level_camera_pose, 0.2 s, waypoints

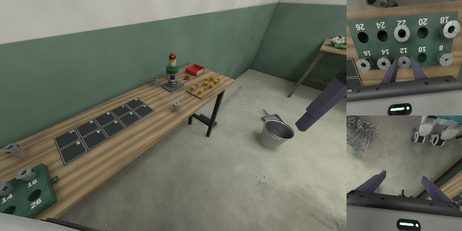R 361 215 179, 0 100 0, -98 0 21, 128. L -638 479 93, 0 100 0, -65 0 -76, 43. Base. Camera 541, 0 70 72, 100 0 0
R590554295500600500402500521128 L340620273500600500435500424043 B500500500

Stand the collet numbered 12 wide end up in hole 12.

L340619273500600500434500424058
